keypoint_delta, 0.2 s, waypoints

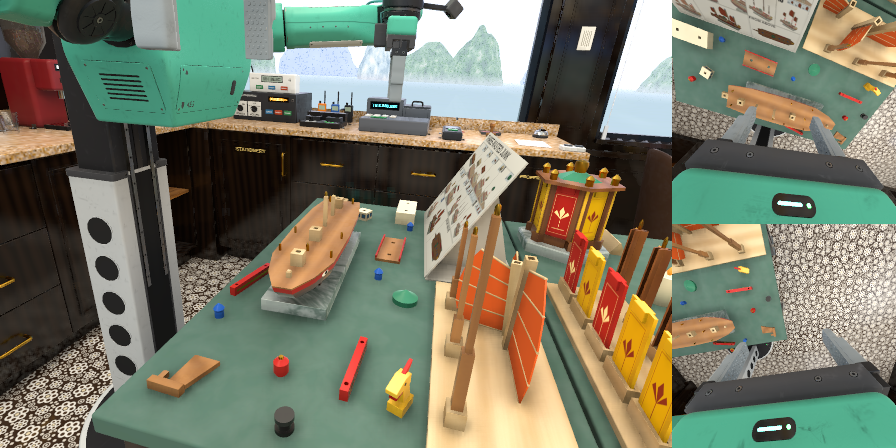R -76 -19 276, 0 100 0, -25 0 -97, 110. L 110 30 753, 0 100 0, -9 0 -100, 80. Base. Camera 1200, 2 36 93, 100 -4 0

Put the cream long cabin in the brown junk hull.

R500500500 L519523555516500498484501498 B500500500
